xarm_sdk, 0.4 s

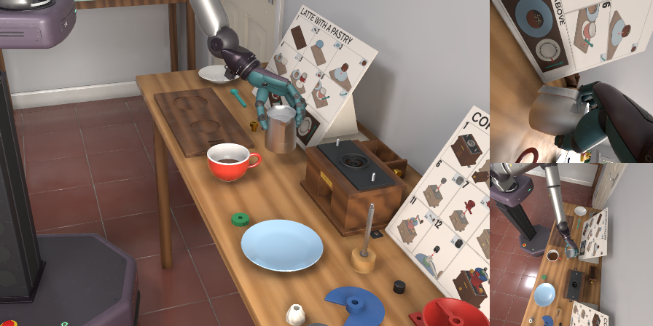R 660 -182 887, 10 -69 -71, 99 14 1, 64, tips 18 8 125, 21 88 125, 4 86 125, -12 82 121, -28 82 109. Base. Camera 463 -1392 1488, 8 86 -50, 100 -8 3
arm.set_servo_cartesian([659.7, -182.4, 886.6, 179.3, 44.5, 97.5])
arm.set_gripper_position(566)
arm.move_thumb(17.7, 8.1, 124.8)
arm.move_index(20.9, 88.1, 125.5)
arm.move_middle(4.1, 85.9, 125.3)
arm.move_ring(-12.3, 82.4, 121.3)
arm.move_little(-27.7, 82.4, 109.4)
base.move(0.0, 0.0, 0.0)

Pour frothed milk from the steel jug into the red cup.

arm.set_servo_cartesian([586.5, -169.6, 911.8, 178.9, 28.2, 90.1])
arm.set_gripper_position(437)
arm.move_thumb(15.8, 48.1, 115.8)
arm.move_index(20.2, 62.9, 122.5)
arm.move_middle(4.7, 73.6, 123.5)
arm.move_ring(-12.2, 77.4, 121.3)
